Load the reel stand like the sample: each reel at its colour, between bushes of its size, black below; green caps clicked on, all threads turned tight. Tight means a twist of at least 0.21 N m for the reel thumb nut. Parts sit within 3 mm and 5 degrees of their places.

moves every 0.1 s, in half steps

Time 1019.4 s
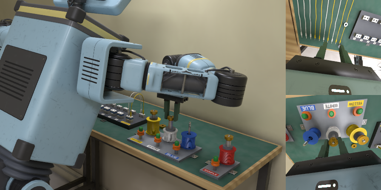C518 R531630572500600500417500556028e564576503 L419616667500600500573500432039e342564663

R500500500500520500500
R500500500500534500500
R500500500500526500500
hold
hold
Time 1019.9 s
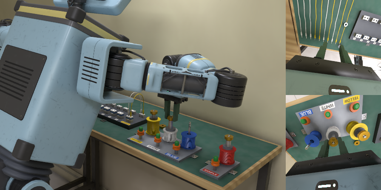C518 R531630572500600499427501568029e564576503 L419616667500600500573500432039e342564663

R500500500500526500500
R500500500500548500500
R500500500500538500500
hold
hold
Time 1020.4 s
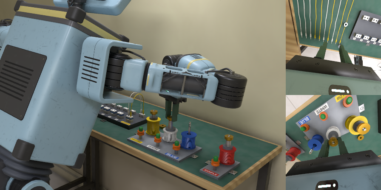C518 R531630572500600500445501583028e564577503 L419616667500600500573500432039e342564663

hold
R500500500500534500500
R500500500500564502500e500498498
R500500500500548500500
hold
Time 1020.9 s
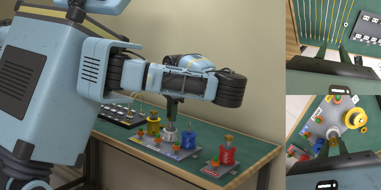C518 R531630572500600500470500596028e564576503 L419616667500600500573500432039e342564663

R500500500500506500500
hold
R500500500500506500500
R500500500500520500500
R500500500500534500500
R500500500500528500500
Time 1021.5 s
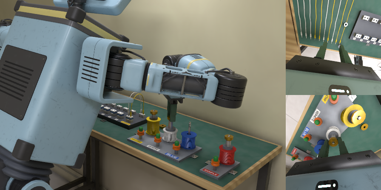C518 R531630572500600500483500599029e564577503 L419616667500600500573500432039e342564663

hold
hold
R500500500500526500500
R500500500500548500500
R500500500500536500500
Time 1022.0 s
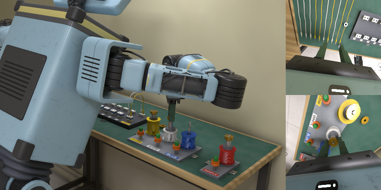C518 R531630572500600500505500600029e564577503 L419616667500600500573500432039e342564663

R500500500500514500500
hold
hold
R500500500500500500510
R500500500500500500508
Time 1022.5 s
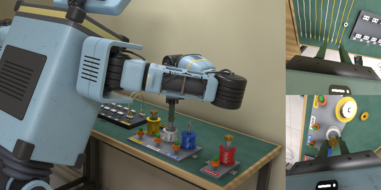C518 R531630572500600500511500599032e564578503 L419616667500600500573500432039e342564663

hold
hold
R500500500500478500500
R500500500500436500500e500494500
R500500500500404500500
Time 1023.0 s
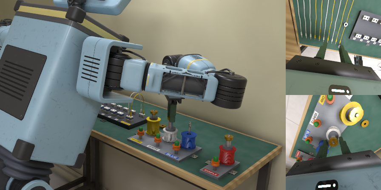C518 R531630572500600499480501598036e564577503 L419616667500600500573500432039e342564663

R500500500500394500500
R500502500500394500500e502492500
R500500502500394500500
R500500500500394500500
R500500500500394500500
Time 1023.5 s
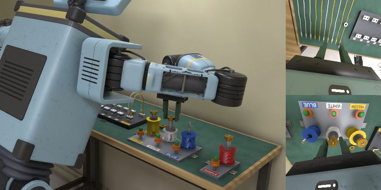C518 R531630572500600499408500538036e564576503 L419616667500600500573500432039e342564663

R500500500500394500500e500496500
R500500500502394500500
R502500500502394500500
R500500500500394500500e502492498
R500500500500394498500
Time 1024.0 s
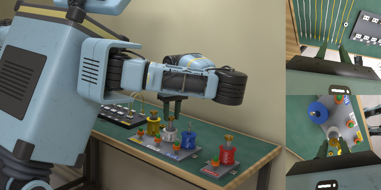C518 R531630572500600500417500444036e564575503 L419616667500600500573500432039e342564663

R500500500500394498500
R500500500500394500500
R500500500500394500500e500492500
R500500500500394500500
R500500500500394500500
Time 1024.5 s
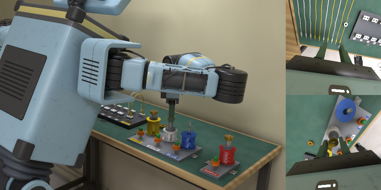C518 R531630572500600500500500400036e564573503 L419616667500600500573500432039e342564663

R500500500500394500500
R500500500500394498500e500496502
R500500500500394498500
R500500500500394500500
R500500500500394500500e500494502
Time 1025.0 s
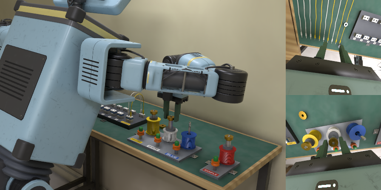C518 R531630572500600500578500437036e564573503 L419616667500600500573500432039e342564663

R500500500500394500500
R500500500500418500500
R500500500500460500500
hold
hold
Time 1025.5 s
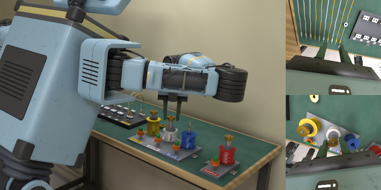C518 R531630572500600500599500489036e564572503 L419616667500600500573500432039e342564663

R500500500500500500463
hold
hold
hold
R500500500500508500500
